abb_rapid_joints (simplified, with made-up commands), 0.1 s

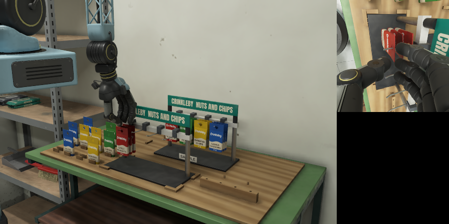R joints -32 46 -3 137 9 -20 8, 492 219 224, 29 7 -96, 93 22 29, 5, tips 0 -15 176, 30 13 178, 0 13 179, -30 13 178. Torso joints 873. Camera -186 -925 614, 60 75 -26, 78 -62 0
MoveAbsJ [-32.1,45.7,-2.7,137.5,8.9,-19.7,8.2], v10, fine, tool0;
g_MoveTo 5.1;
Set_thumb [0.0,-15.2,175.7];
Set_index [30.3,13.4,178.1];
Set_middle [0.0,13.3,178.5];
Set_ring [-30.3,13.2,178.2];
Set_torso [873.1];

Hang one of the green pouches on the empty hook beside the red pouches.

MoveAbsJ [-38.3,45.3,-3.4,136.1,13.4,-16.4,8.8], v300, fine, tool0;
g_MoveTo 16.8;
Set_thumb [0.0,-22.2,175.8];
Set_index [30.3,19.4,178.1];
Set_middle [0.0,19.3,178.5];
Set_ring [-30.3,19.2,178.2];
